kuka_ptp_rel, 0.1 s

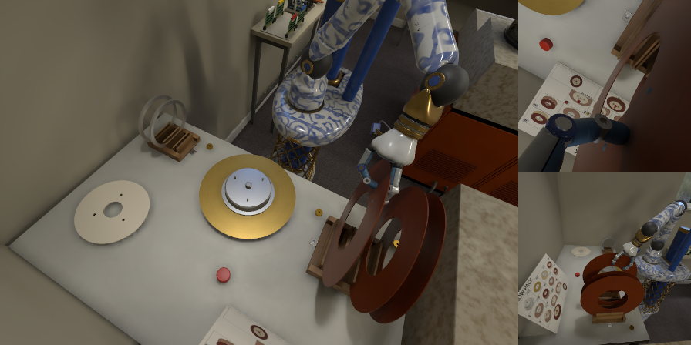R joints -74 18 -36 99 -14 50 -41, 485 282 332, 45 -9 -89, 4 100 -8, 61, tips 0 16 126, 39 30 146, -39 31 147. Torso joints 579. Base. Camera 887 161 810, -53 -20 -82, -46 88 8

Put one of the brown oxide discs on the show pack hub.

PTP_REL {A1 -0.07, A2 -0.09, A3 -0.04, A4 0.10, A5 -0.08, A6 -0.17, A7 0.15}
GRIP(60.0)
